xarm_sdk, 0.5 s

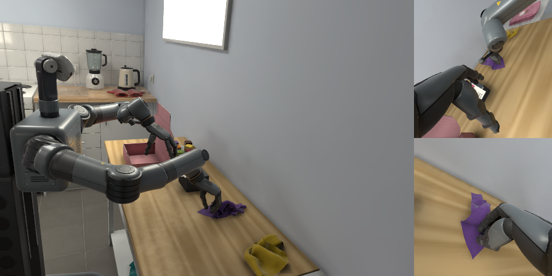R 657 -109 828, 1 0 -100, 98 -22 1, 6, tips 17 35 123, 25 58 124, 6 58 125, -14 59 121. L 458 62 987, 1 -1 -100, -95 32 -1, 96, tips 17 13 122, 29 -106 123, 6 -107 125, -18 -107 121. Base. Camera 395 -1136 1478, 20 93 -32, 98 -19 9
right.set_servo_cartesian([657.5, -109.1, 828.1, 179.7, -0.1, 77.4])
right.set_gripper_position(57)
right.move_thumb(16.6, 35.5, 123.3)
right.move_index(24.5, 58.3, 124.2)
right.move_middle(5.6, 58.5, 124.6)
right.move_ring(-13.6, 58.6, 120.9)
left.set_servo_cartesian([457.7, 62.3, 986.7, -179.2, -0.5, -108.8])
left.set_gripper_position(850)
left.move_thumb(16.9, 12.7, 121.9)
left.move_index(29.1, -106.1, 123.5)
left.move_middle(5.6, -107.0, 124.6)
left.move_ring(-18.0, -107.0, 121.0)
base.move(0.0, 0.0, 0.0)

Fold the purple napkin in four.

right.set_servo_cartesian([654.1, -107.9, 827.4, 178.6, 0.2, 82.7])
right.set_gripper_position(227)
right.move_thumb(16.6, 22.9, 123.4)
right.move_index(25.9, 70.4, 124.3)
right.move_middle(5.6, 70.2, 124.6)
right.move_ring(-15.0, 70.6, 120.9)
left.set_servo_cartesian([457.7, 62.3, 986.6, -179.2, -0.6, -108.8])
left.move_index(29.1, -106.0, 123.5)
left.move_middle(5.6, -106.9, 124.6)
